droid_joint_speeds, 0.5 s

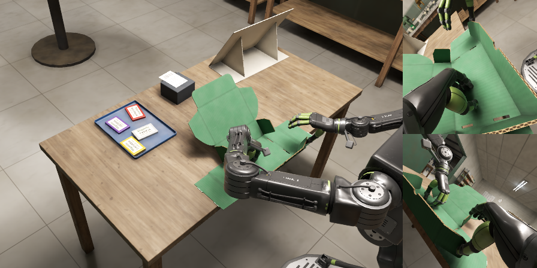R joints 15 66 -50 129 -28 -26 83, 433 -159 884, 56 32 -76, 66 39 65, 86, tips 15 -4 124, 21 97 125, 4 97 125, -12 97 122, -28 98 106. L joints 83 30 -106 83 108 -44 -40, 496 59 819, -1 8 -100, -13 99 8, 29, tips 15 -25 125, 21 -69 125, 5 -69 125, -12 -70 121, -28 -72 109. Torso joints 401. Base. Camera -57 936 1921, 50 -53 -69, -70 -71 5

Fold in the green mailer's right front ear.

[0.54, -0.47, -0.29, -0.07, 0.60, -0.71, -0.52, 0.13, 0.000, 0.000, 0.000, 0.000, 0.000, 0.000, 0.000, 0.000, 0.000, 0.000, 0.000, 0.000, 0.000, 0.000, 0.000, 0.00, 0.00, 0.00, 0.00, 0.00, 0.00, 0.00, 0.65, 0.000, 0.000, 0.000, 0.000, 0.000, 0.000, 0.000, 0.000, 0.000, 0.000, 0.000, 0.000, 0.000, 0.000, 0.000, 0.000, 0.000, 0.000, 0.000]
